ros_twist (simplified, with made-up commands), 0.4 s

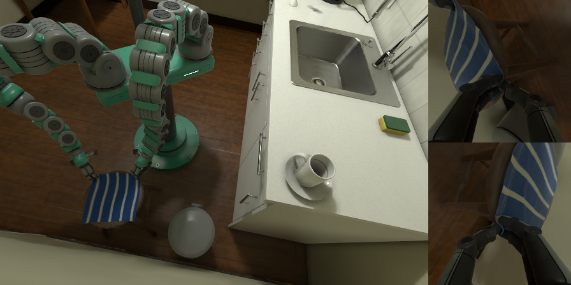R 258 -493 464, 61 2 -79, 79 2 61, 0, tips 0 -4 147, 12 6 148, -12 4 147. L 363 -299 464, 17 -59 -79, -23 76 -61, 0, tips 0 8 146, 12 -3 148, -12 -3 148. Camera 808 -222 1495, -36 33 -87, 53 84 11

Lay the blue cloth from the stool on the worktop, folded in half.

right_twist: {linear: {x: 0.062, y: 0.009, z: 0.070}, angular: {x: 0.01, y: 0.34, z: 0.05}}
right_gripper: {position: 0.000}
right_thumb: {thumb_x: 0.000, thumb_y: -0.006, thumb_z: 0.002}
right_index: {index_x: 0.000, index_y: 0.004, index_z: 0.001}
right_middle: {middle_x: 0.000, middle_y: 0.005, middle_z: 0.002}
left_twist: {linear: {x: 0.048, y: 0.005, z: 0.069}, angular: {x: 0.18, y: 0.08, z: 0.03}}
left_gripper: {position: 0.000}
left_thumb: {thumb_x: 0.000, thumb_y: -0.004, thumb_z: -0.002}
left_index: {index_x: 0.000, index_y: 0.003, index_z: -0.002}
left_middle: {middle_x: 0.000, middle_y: 0.000, middle_z: 0.000}
